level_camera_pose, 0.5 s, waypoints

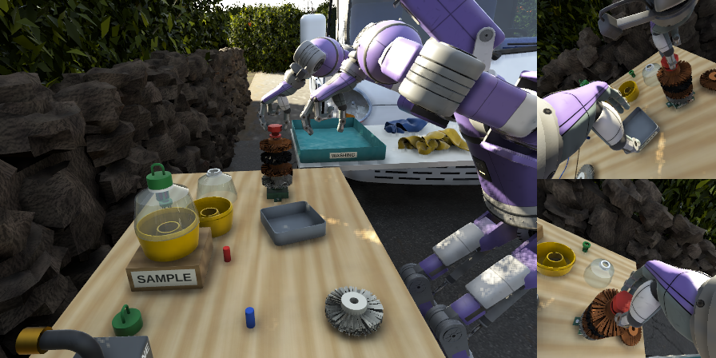R 8 237 994, 0 100 0, -95 0 33, 41, tips 15 17 124, 24 73 126, 6 73 125, -10 40 66. L 136 209 830, 0 100 0, 100 0 5, 62, tips 15 -8 124, 24 -85 125, 6 -86 125, -10 -40 66. Base. Camera 466, -2 38 92, 100 5 0
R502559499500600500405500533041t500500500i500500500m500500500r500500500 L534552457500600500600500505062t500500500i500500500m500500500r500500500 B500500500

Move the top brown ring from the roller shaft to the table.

R502559499500600500405500532022t504543484i497477492m499479491r500500497 L534552457500600500600500505063t500499500i500499500
